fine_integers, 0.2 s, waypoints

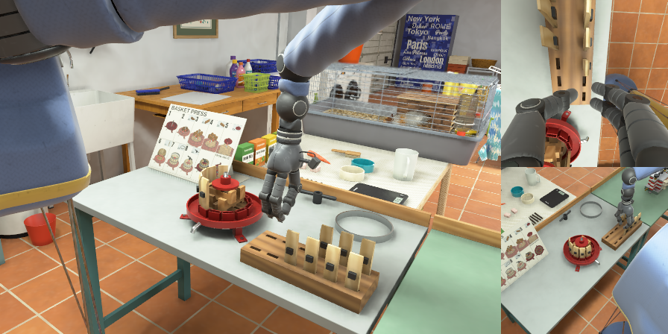R 591 -249 977, -6 -2 -100, -96 -26 7, 22, tips 0 -23 176, 15 21 178, -15 21 178. Base. Camera -22 -906 1415, 58 74 -34, 80 -60 4
59109,-24914,97685,24509,-18783,-602,2174,0,-2303,17607,1517,2139,17825,-1517,2104,17780,0,0,0

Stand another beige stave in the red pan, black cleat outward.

59663,-28552,96401,24811,-18418,-477,2211,0,-2313,17602,1517,2151,17820,-1517,2117,17775,1,-5,-6
